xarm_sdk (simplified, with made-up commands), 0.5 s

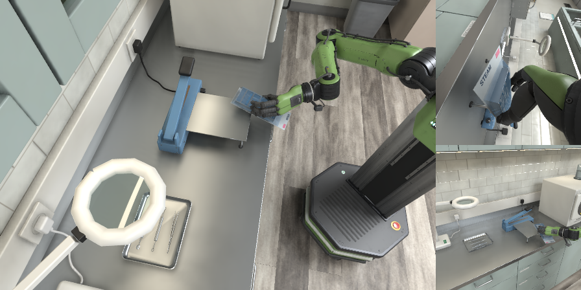R 479 -408 94, 44 -79 -41, 90 41 18, 67, tips 15 5 125, 22 88 125, 4 87 125, -12 84 122. Camera 968 41 854, -31 -43 -85, -83 55 2
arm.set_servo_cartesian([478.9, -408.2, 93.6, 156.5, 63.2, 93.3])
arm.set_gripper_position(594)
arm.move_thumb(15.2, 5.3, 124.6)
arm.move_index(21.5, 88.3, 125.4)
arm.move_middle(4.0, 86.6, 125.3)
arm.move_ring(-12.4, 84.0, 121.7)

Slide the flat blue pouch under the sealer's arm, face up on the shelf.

arm.set_servo_cartesian([533.7, -427.4, 106.8, 162.3, 62.2, 108.2])
arm.set_gripper_position(464)
arm.move_thumb(15.1, 18.6, 124.4)
arm.move_index(21.2, 79.6, 125.4)
arm.move_middle(4.0, 81.7, 124.9)
arm.move_ring(-12.5, 83.8, 121.7)
